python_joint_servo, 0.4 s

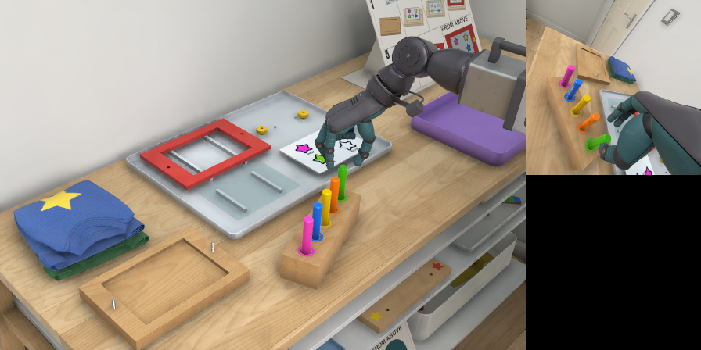R joints -9 92 64 25 -64 -46, 648 181 147, 0 -2 -100, 65 76 -1, 38, tips 15 21 122, 24 74 123, 6 74 123, -9 31 78, -18 32 70. Torso joints 590. Base. Camera -2 1056 842, 58 -59 -56, -70 -71 3
arm.servo_j([-0.165, 1.606, 0.064, 0.428, -1.122, -0.795])
arm.gripper.move(0.038)
arm.move_thumb(0.015, 0.021, 0.122)
arm.move_index(0.024, 0.074, 0.123)
arm.move_middle(0.006, 0.074, 0.123)
arm.move_ring(-0.009, 0.031, 0.078)
arm.move_little(-0.018, 0.032, 0.070)
torso.move(0.590)
base.move(0.000, 0.000, 0.000)

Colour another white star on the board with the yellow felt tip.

arm.servo_j([-0.214, 1.639, 0.066, 0.521, -1.188, -0.970])
arm.move_index(0.024, 0.073, 0.123)
arm.move_middle(0.006, 0.073, 0.123)
arm.move_little(-0.017, 0.032, 0.071)
